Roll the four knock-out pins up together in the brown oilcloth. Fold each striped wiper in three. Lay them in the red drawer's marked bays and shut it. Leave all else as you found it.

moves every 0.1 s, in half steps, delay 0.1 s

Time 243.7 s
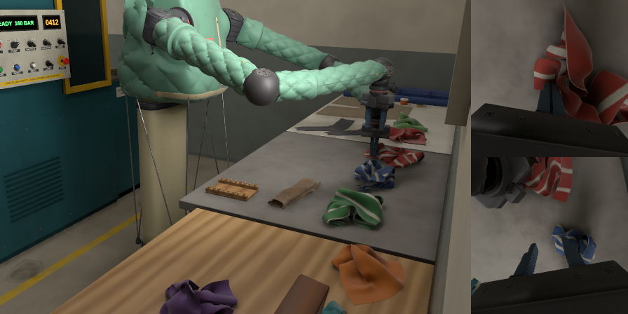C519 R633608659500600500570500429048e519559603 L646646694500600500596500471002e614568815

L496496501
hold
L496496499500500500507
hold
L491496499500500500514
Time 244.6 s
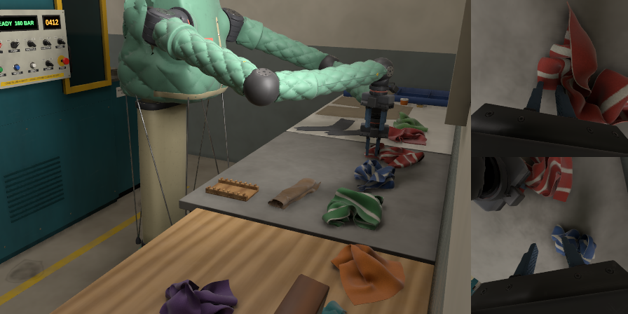C519 R633608659500600500570500429048e519559603 L644646694500600500596500471025e614568816

L496502499
hold
hold
hold
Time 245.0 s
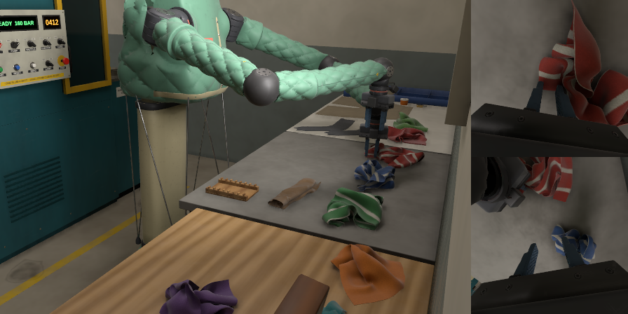C519 R633608659500600500570500429048e519559603 L644647694500600500596500472025e614569815

L498498499
L498502499
L498504499
L496506501
hold
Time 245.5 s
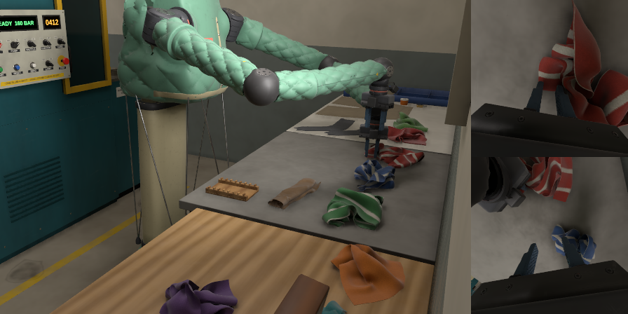C519 R633608659500600500570500429048e519559603 L644647694500600499596500472025e613569815

hold
L498506499501500502500
hold
hold
L496504501
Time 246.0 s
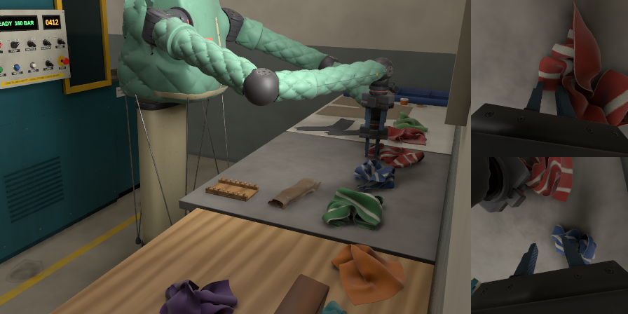C519 R633608659500600500570500429048e519559603 L644647694500600500596500472025e613569815

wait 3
L496506501499500498500
L496504501
hold
hold
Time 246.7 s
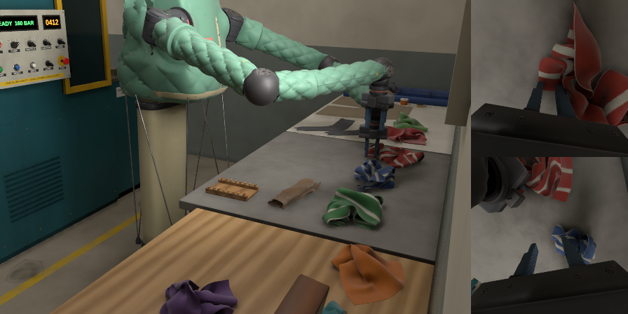C519 R633608659500600500570500429048e519559603 L644647694501600499596498472025e613569816

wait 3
L496504501500500500495
hold
L496506501
hold
L496504499501500502496
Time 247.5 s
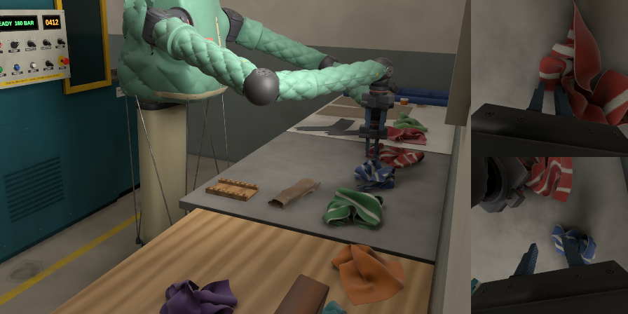C519 R633608659500600500570500429048e519559603 L644647694502600499596498472020e613569816

hold
hold
hold
L496506501500500500496
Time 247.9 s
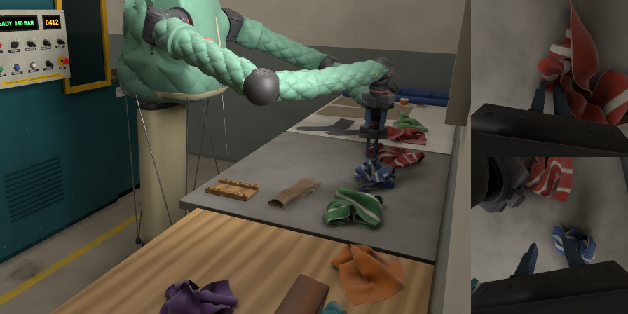C519 R633608659500600500570500429048e519559603 L644647694501600499596498472016e613569815

hold
L494504502
hold
L496504501501500502497
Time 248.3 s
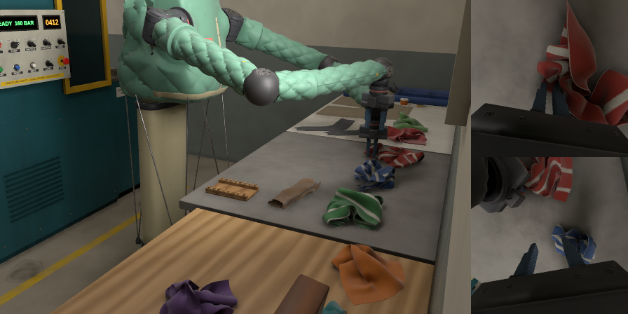C519 R633608659500600500570500429048e519559603 L644647694502600499596498472013e613569816

L496504501501500502497
hold
hold
L496504499500500500497
hold
